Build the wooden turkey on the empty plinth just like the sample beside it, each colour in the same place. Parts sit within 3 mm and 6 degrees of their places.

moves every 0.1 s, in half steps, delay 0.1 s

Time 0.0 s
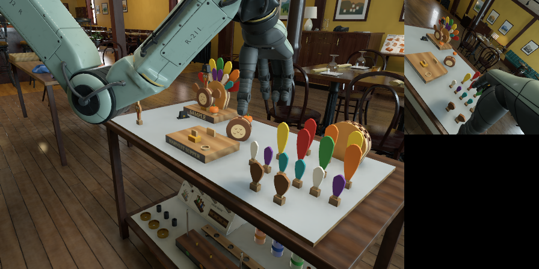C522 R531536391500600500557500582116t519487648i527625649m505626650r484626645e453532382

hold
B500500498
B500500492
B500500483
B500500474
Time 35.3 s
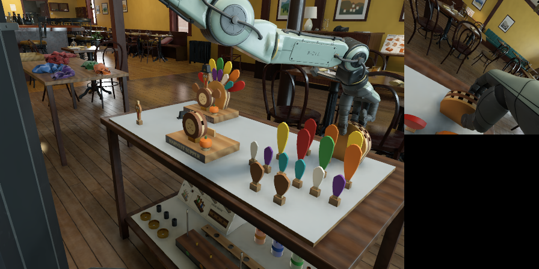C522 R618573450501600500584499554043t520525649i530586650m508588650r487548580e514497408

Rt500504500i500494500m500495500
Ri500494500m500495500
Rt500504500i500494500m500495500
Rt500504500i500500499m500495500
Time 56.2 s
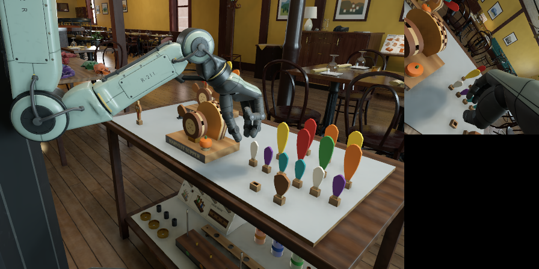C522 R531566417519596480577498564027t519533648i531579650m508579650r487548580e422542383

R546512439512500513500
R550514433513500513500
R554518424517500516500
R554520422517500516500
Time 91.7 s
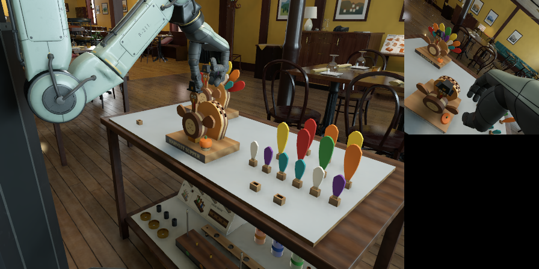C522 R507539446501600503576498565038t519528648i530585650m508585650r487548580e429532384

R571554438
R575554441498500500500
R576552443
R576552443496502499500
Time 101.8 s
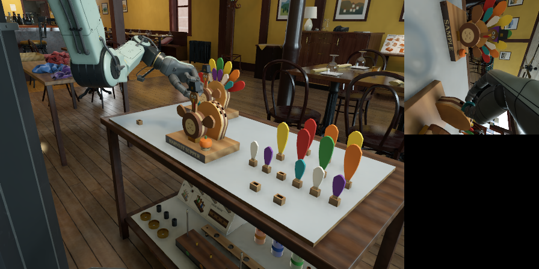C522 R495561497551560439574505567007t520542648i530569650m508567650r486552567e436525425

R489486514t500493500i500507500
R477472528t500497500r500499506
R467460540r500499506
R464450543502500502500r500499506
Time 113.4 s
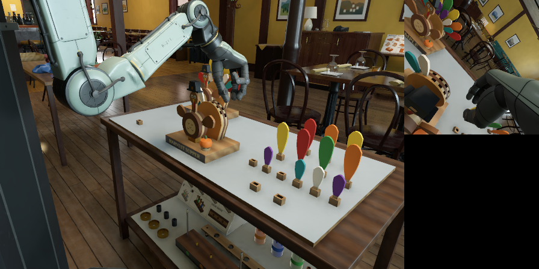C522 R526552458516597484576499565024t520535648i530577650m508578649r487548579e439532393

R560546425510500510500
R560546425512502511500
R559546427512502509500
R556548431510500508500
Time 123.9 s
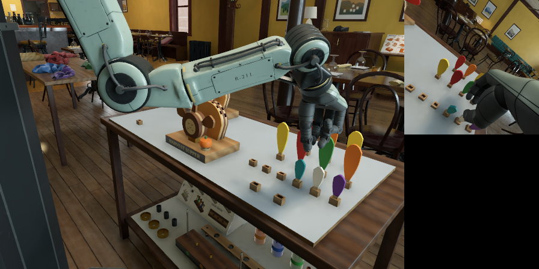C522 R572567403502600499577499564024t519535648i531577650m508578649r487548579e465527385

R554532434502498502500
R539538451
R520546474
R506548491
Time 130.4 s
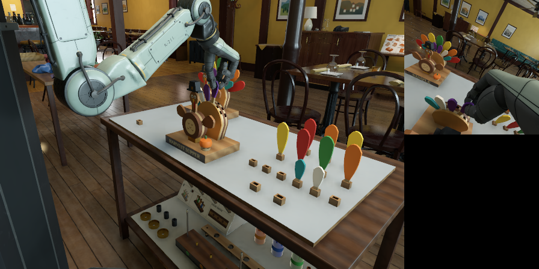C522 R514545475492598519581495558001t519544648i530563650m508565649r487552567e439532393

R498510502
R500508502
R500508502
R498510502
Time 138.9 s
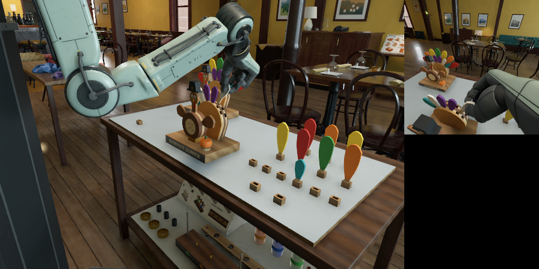C522 R522546464468586541578500563001t519546648i530565650m508566649r487552568e445532391

hold
hold
hold
R500502500
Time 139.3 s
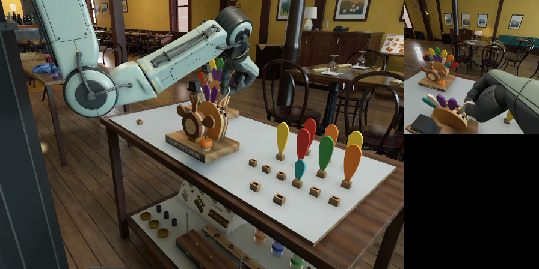C522 R522547465468585541578499563001t519546648i530565650m508566649r487552568e444532391

R498504502500502502500
R495506503497502503500
R497508503
R497508503
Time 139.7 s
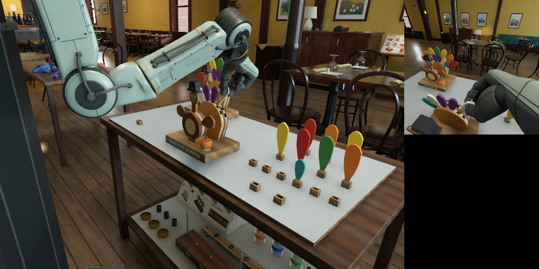C522 R521548465467585540578501562001t519546648i530565650m508566649r487552568e444532391

R497508503
R497508503
R495510503
R495510503
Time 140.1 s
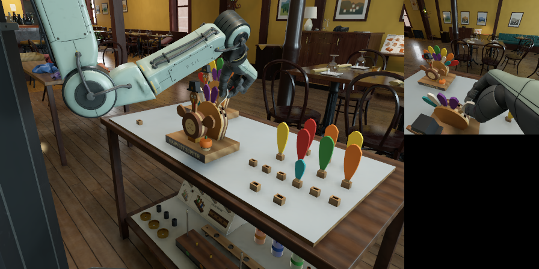C522 R521550466467585540578501562001t519546648i530565650m508566649r487552568e443532391

R497508503
R497508503
R497508503
R497506505
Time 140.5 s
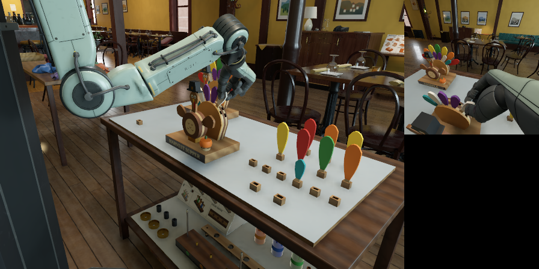C522 R520552467467585540578501562001t519546648i530565650m508566649r487552568e442532391

R497506505
R497508503
R497508503
R498506502
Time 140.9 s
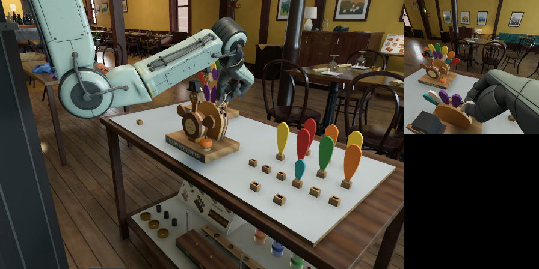C522 R519553468467586540578501562001t519546648i530565650m508566649r487552568e441532390

hold
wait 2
Rt501509497i499495498m500496498
R500500500t500499500i500499500m500499500
Ri500501500m500501500
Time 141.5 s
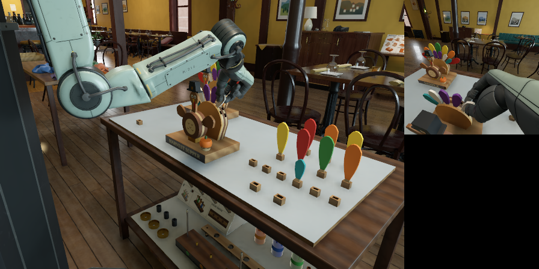C522 R519554468467585540578501562001t519545648i531565650m508566650r487552568e441532390

hold
Rt500500499i500501500m500501500
Rt500499500i500501500m500501500
Rt500495500i500506500m500505500r500500501
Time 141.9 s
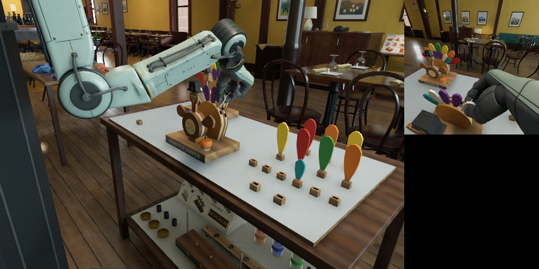C522 R519554468467585540578501562005t519543648i531566650m508568650r487552568e441532390

R500498500t500491500i500510500m500509500r500498505
R503492497i500510500m500509500r500497508
R506484491t500496500r500497508
R516478481r500499506
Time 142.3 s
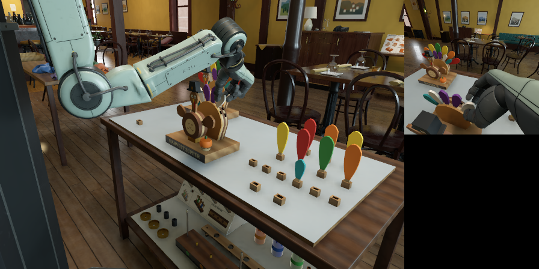C522 R520553467467585540578501562023t519535648i531577650m508577650r487549574e441532390

R527478469497500497500
R539494451492500492500r500500502
R548512439488500489500
R556524433484498488500
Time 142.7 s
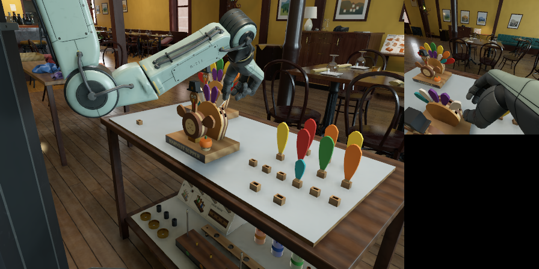C522 R527551458471588537579500562025t519535648i531578650m508578650r487549579e445532391

R559528429482498488500
R559532427483498486500
R559532427483498486500
R557532427483500486500
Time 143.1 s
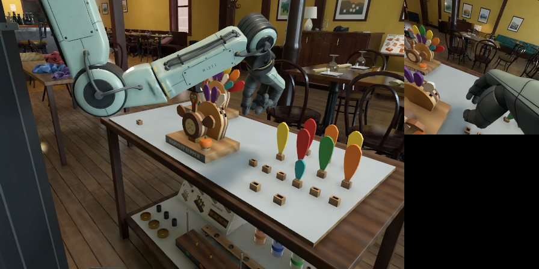C522 R540557442479595525578500563025t519535648i531578650m508578650r487548579e450531390

R557532429483500484500
R558532431483498484500
R559532429483498486500
R559532429483498486500
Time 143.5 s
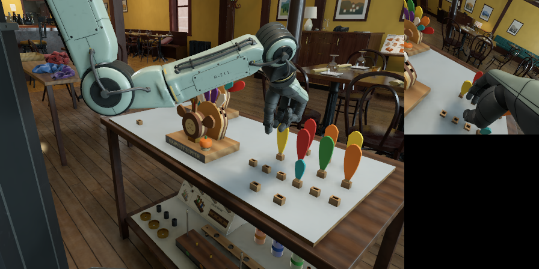C522 R554565425489599513577500564025t519535648i531578650m508578650r487548579e456530388

R556534433485498486500
R545538444486500489500
R531544460490500492500
R517546479493500494500
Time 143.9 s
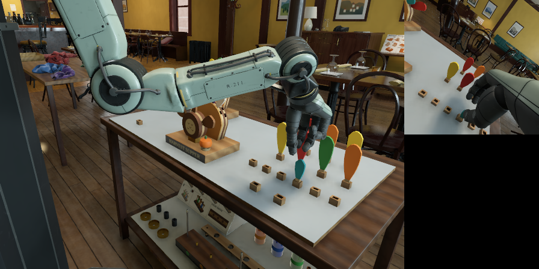C522 R565573411497600502576500565025t519535648i531578650m508578650r487548579e461528386

R506544493
R500536500
R498524500500500498500
hold
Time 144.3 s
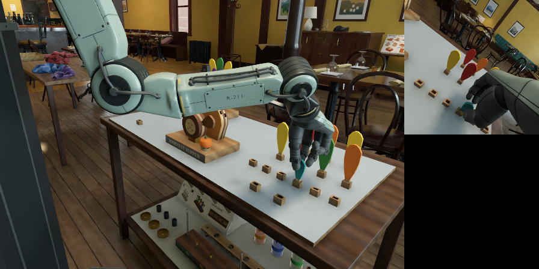C522 R567582409499600500576500565025t519535648i531578650m508578650r487548579e462528386

R500502502
hold
R500500500
hold
hold
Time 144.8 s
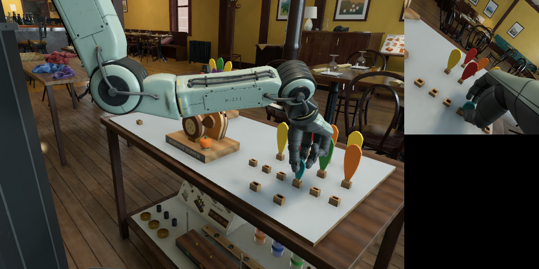C522 R567583409500600500576500565025t519535648i531578650m508578650r487548579e461528386

Rt500503500i500496500m500497500
Rt500505500i500494500m500495500
Ri500494500m500495500
Rt500504500i500494500m500495500
Rt500504500i500494500m500495500
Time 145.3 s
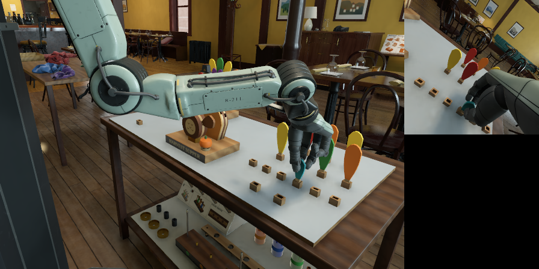C522 R567583409500600500576500565016t519539648i531573650m508573650r487548579e461528386

Rt500504500i500494499m500495500
Rt500504500i500493499m500495500
Rt500504500i500495500m500495500
Rt500499500i500501500m500495500
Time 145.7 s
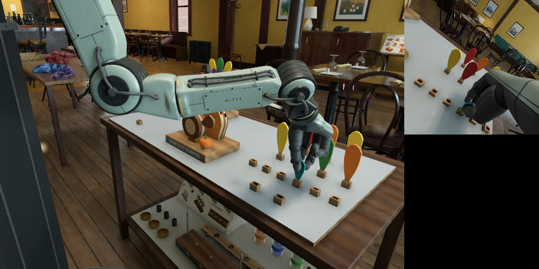C522 R567583409500600500576500565005t519543649i531565650m509568650r487548579e461528386

Rt501507498i499498499m499497499
Rt502514495i498494497m499496497r500500497
Rt502520493i498490496m499494496r500500496
R500494500
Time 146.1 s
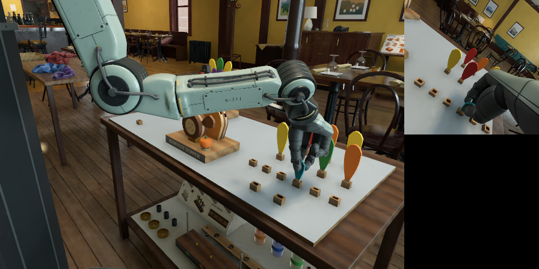C522 R567583409500600500576500565002t520544648i531565650m508565650r487548579e461528386

R500486500m499492496r500500497
R497472503502500502500r500500497
R492460508505500505500r500500497
R484454519510500508500r500501497
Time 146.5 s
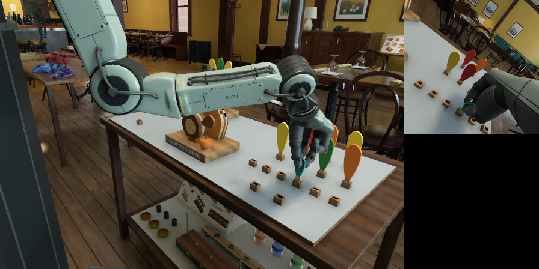C522 R567580409499600501576500565001t519545648i531564650m508565649r487549574e461528386

R471458530517500514500r500501497
R463462539522500519500
R460466542524502522500r500501497
R459468544526502522500
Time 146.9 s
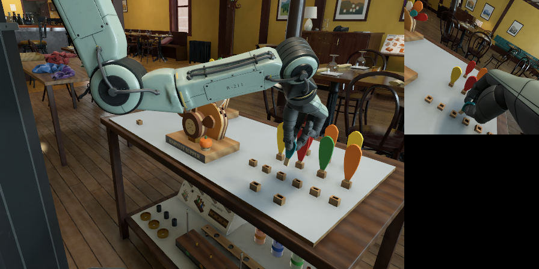C522 R560570416490599513576499565001t519545648i531564650m507565649r487550570e461528386

R457468546528500523500
R455468547528500523500i497490496r500502499
R455470545528500523500
R457470546528502523500
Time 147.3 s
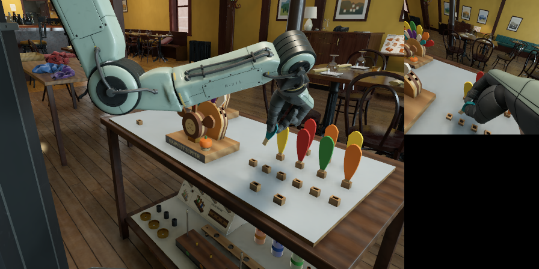C522 R550562427474591532577499564001t519545648i531564650m507565649r487551568e460528386

R457470546528502523500
R457470548528500523500
R457470548528500523500
R459478548524500520500
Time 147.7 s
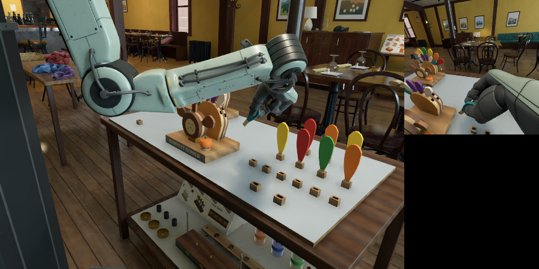C522 R540555438460577550578499563001t519545648i530564650m507565649r487552567e457529387

R464490553521500517500
R469506557515500514500
R476522552508502508500
R483524539t501517494
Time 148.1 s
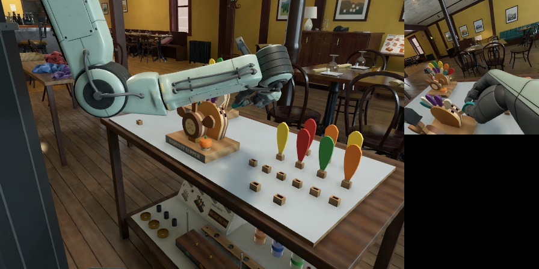C522 R531552451451563561578500563001t519545648i530564650m507565649r487552567e452530388

R489518522
R494510509
hold
hold
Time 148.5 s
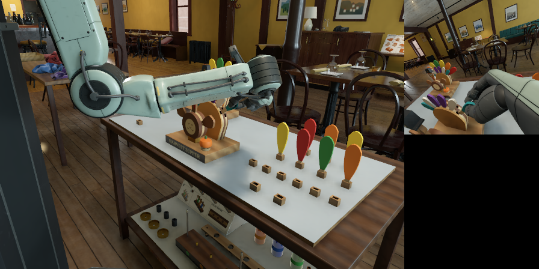C522 R528556457451561562578500562001t519545648i530564650m507565649r487552567e450531389

hold
R500500502
R499502506502500502500
R496504507
R496504507500500502500
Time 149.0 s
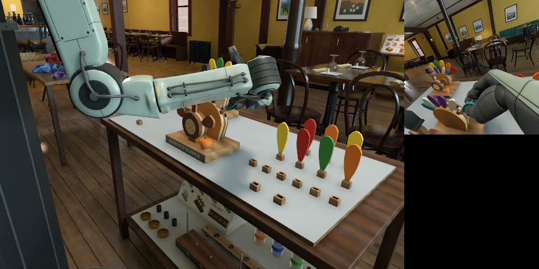C522 R528556457450561562578500562001t519545648i530564650m507565649r487552567e450531389

R494504507
R495506505
R495506505
R495506505
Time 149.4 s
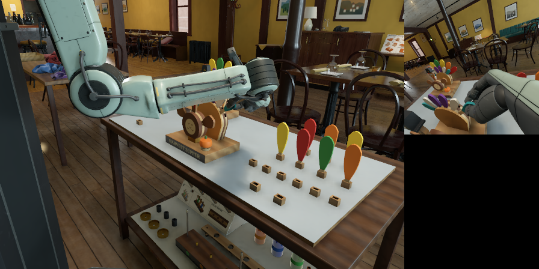C522 R527557459450560562578501562001t519545648i530564650m507565649r487552567e449531389

R494506507
R494506507
R495506505
R495506505
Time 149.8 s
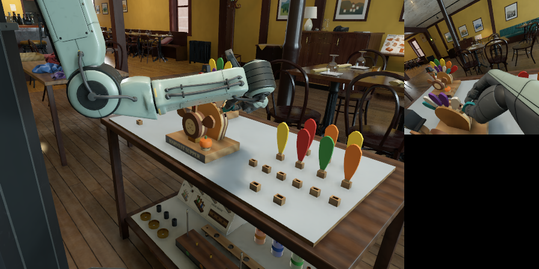C522 R526559460450560562578501562001t519545648i530564650m507565649r487552567e448531389

R495506505
R495506505
R494506507
R496506507
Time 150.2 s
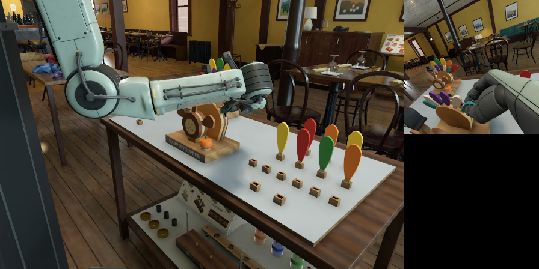C522 R525560461450560562578501562001t519545648i530564650m507565649r487552567e447531389

R497504503
hold
hold
hold
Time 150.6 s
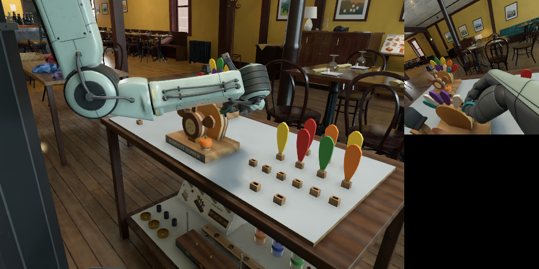C522 R524561462450560562578501562001t519545648i530564650m507565649r487552567e446531389

Rt500509497i499495498m500496498
R500500500t500499500i500499500m500499500
Ri500501500m500501500
hold
Rt500500499i500501500m500501500
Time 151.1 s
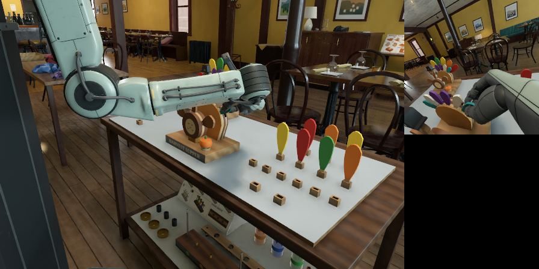C522 R524561462450560562578501562004t519543648i530565650m507566650r487552567e447531389

Rt500499500i500502500m500501500
Rt500495500i500506500m500506500r500500501
Rt501491501i500511500m500510500r500498505
R505494495m500509500r500499506
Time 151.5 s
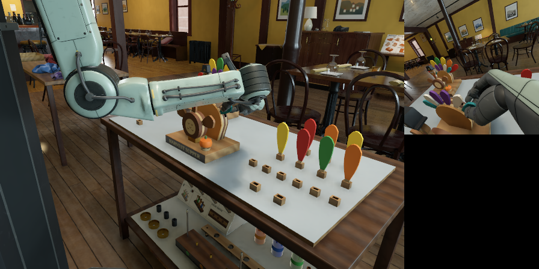C522 R524561462450560562578501562011t519540648i530570650m507570650r487552568e446531389

R510488490t501497500r500499506
R521482480498500500500m501502500r500499506
R533478472493500494500r500498505
R543484471486498489500r500498504
